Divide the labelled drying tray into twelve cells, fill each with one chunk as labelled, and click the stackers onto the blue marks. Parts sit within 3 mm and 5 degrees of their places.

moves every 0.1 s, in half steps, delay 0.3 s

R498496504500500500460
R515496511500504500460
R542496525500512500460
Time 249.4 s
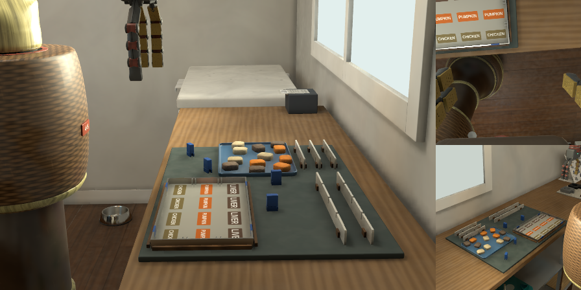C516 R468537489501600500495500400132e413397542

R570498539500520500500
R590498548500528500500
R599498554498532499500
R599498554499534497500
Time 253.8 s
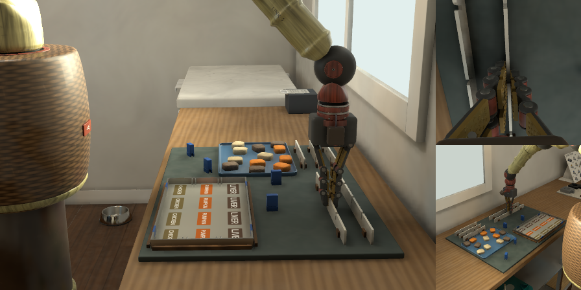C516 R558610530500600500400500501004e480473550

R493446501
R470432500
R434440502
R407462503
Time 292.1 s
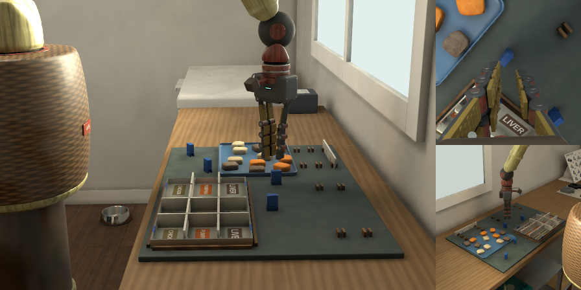C516 R534595570500600500574500433020e470443573

R569498563501464498500
R569496563501464498500
R566496564501464498500
R566496564501462498500
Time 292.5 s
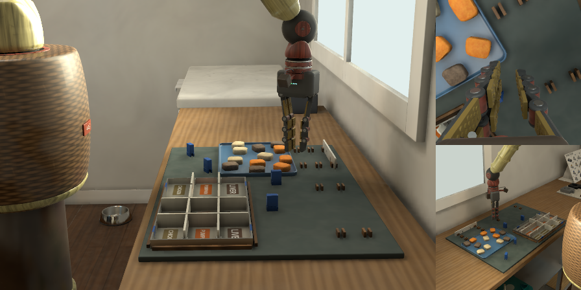C516 R549595585500600499590500455020e475451582

R567498562501462498500
R559502556503470499500
R543512541503480499500
R525512524501488498500
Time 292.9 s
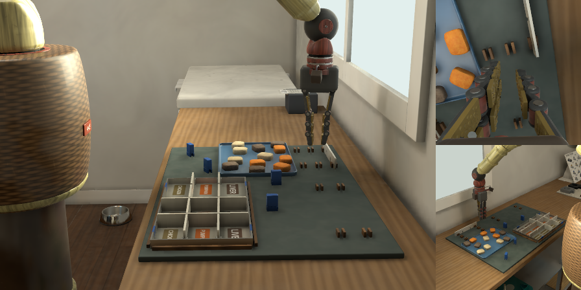C516 R564595599500600499598500481020e481462590

R508504508
R500494500
hold
hold
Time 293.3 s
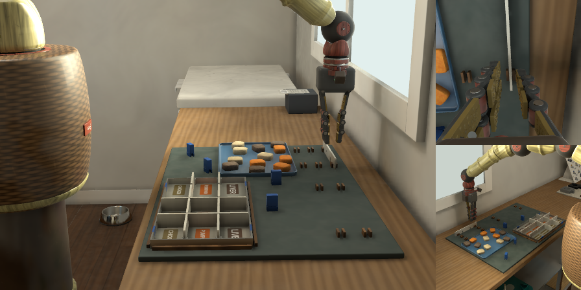C516 R575598608499600500600500499020e484475594

hold
hold
R498496495
R498496495
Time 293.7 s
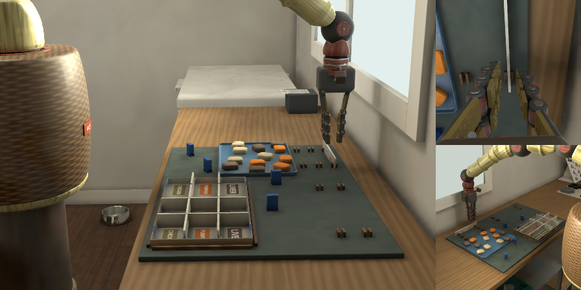C516 R575597609500600500600500499020e484475595

hold
hold
R497506523
R496518544
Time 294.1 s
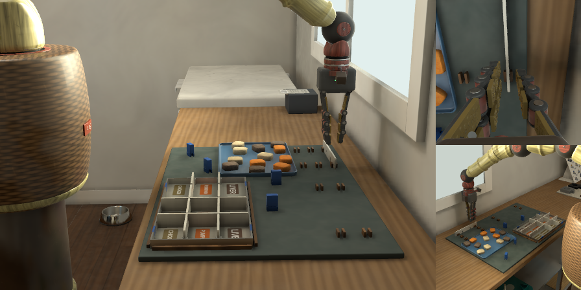C516 R575598608500600500600500499020e484475594

R496536555
R497544551
R496542529
R495530507501500498480
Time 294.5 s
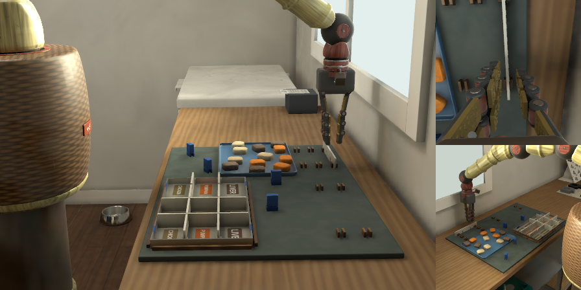C516 R575600613500600500600500499020e484479597

R495512496
R495502496
hold
hold
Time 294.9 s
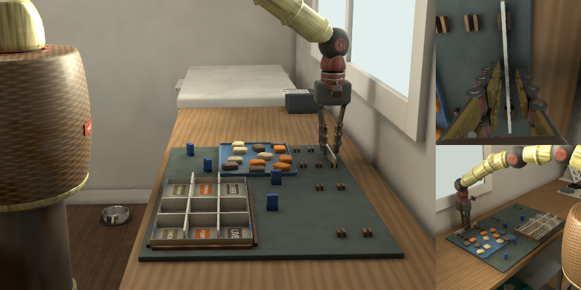C516 R576609620500600499600500499020e485488601

hold
hold
hold
hold
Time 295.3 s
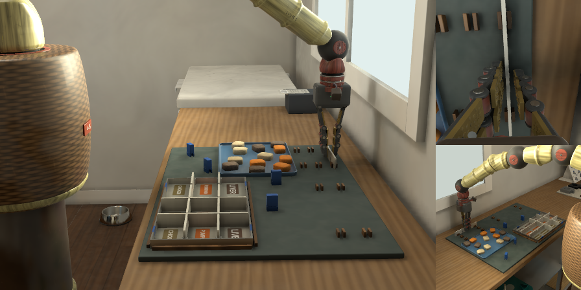C516 R575610620501600500600499499011e485489601

R497470497
R495446496
R479430482501510498500
R456440466502520501500
